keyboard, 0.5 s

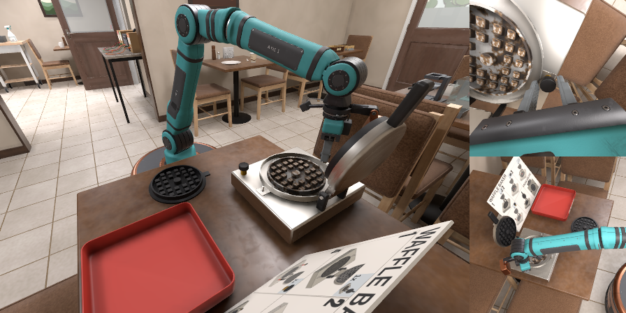R 268 350 552, 0 100 0, 40 0 91, 37. Camera 1200, -1 54 84, 100 2 0

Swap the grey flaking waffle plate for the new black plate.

> q44 x18
